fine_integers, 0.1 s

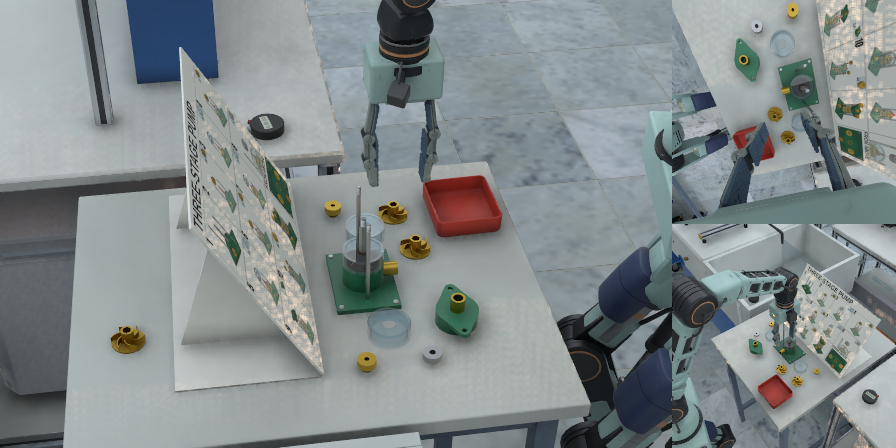R 480 153 170, 0 0 -100, 98 22 0, 59. Base. Camera 462 1404 1059, 7 -78 -62, -100 -8 0
47988,15338,17029,19576,24524,8,5899,0,0,0

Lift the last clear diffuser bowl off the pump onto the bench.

50868,18477,15934,19581,24551,-43,6722,-3,0,0
